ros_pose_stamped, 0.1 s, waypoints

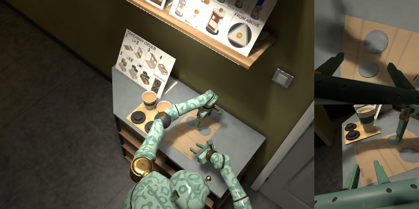R 507 247 93, -7 85 -53, 100 8 0, 36. L 680 372 64, -6 -1 -100, -98 -21 6, 110. Base. Camera -101 -247 1615, 33 46 -82, 81 -59 -1
right_pose: {position: {x: 0.5065, y: 0.2468, z: 0.0934}, orientation: {x: -0.592, y: -0.642, z: -0.332, w: 0.357}}
right_gripper: {position: 0.0360}
left_pose: {position: {x: 0.6797, y: 0.3722, z: 0.0641}, orientation: {x: 0.778, y: -0.627, z: -0.020, w: 0.022}}
left_gripper: {position: 0.1100}
base: {forward: 0.0000, left: 0.0000, turn_left: 0.000}

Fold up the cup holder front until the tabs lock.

right_pose: {position: {x: 0.5075, y: 0.2466, z: 0.0923}, orientation: {x: -0.592, y: -0.642, z: -0.331, w: 0.357}}
left_pose: {position: {x: 0.6803, y: 0.3718, z: 0.0631}, orientation: {x: 0.779, y: -0.626, z: -0.017, w: 0.026}}
base: {forward: 0.0091, left: 0.0034, turn_left: 0.000}
